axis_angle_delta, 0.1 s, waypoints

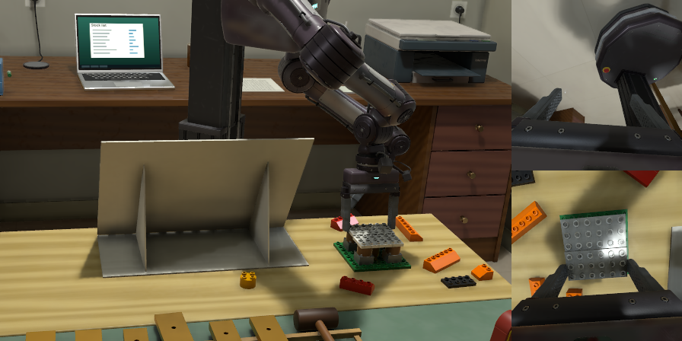R 343 -176 802, 11 -14 -98, -81 -59 0, 95. L 184 350 643, -46 -19 -87, 21 -97 10, 110. Base. Camera 643 -1711 1472, -33 88 -34, 93 37 6

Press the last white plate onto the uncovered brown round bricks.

right position: 0.0 0.0 -1.4; rotation: 0.52 0.08 -0.85 0.9; gripper: 8.5
left position: 0.1 0.0 0.0; rotation: 0.07 -0.31 -0.95 0.4
base: 0.0 0.0 0.0
